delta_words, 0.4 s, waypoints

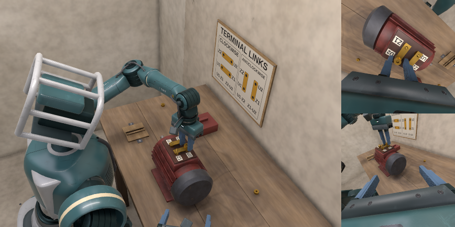R 51 845 532, 22 34 92, 98 -7 -20, 110. L 59 860 839, 0 100 0, -69 0 73, 29. Base. Camera 1074, 0 65 76, 100 0 0

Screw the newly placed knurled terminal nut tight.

L right 1 up 1 ccw 56
